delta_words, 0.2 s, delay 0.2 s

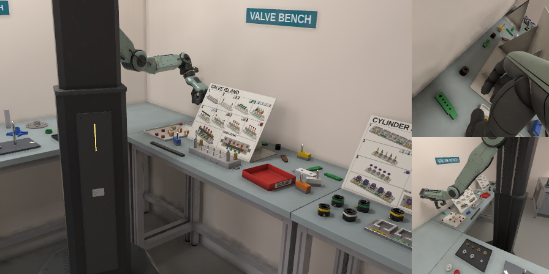R -11 547 2200, 0 100 0, 74 0 -67, 17, tips 22 31 129, 23 82 130, 7 52 90, -13 49 80. Base. Camera 666, 1 31 95, 100 -3 0

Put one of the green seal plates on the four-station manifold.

R down 35 open 1t500500499i500499500m500500499r500500500 B500500500
